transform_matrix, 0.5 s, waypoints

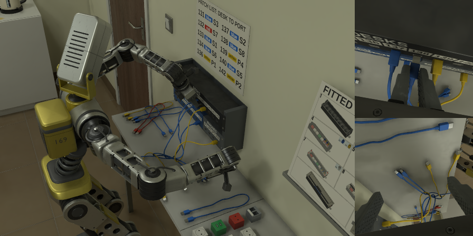R 413 -389 186, 2 53 -85, -100 3 0, 100. L 524 -55 289, 50 -1 -87, -3 -100 -1, 14. Base. Camera -209 -1341 1245, 37 73 -57, 89 -45 0
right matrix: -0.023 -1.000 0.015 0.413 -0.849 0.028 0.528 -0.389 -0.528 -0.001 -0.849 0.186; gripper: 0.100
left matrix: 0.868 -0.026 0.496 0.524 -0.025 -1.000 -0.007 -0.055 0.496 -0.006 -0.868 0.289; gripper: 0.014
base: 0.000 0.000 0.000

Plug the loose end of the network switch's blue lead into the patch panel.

left matrix: 0.868 -0.026 0.497 0.544 -0.025 -1.000 -0.008 -0.056 0.497 -0.006 -0.868 0.289; gripper: 0.000
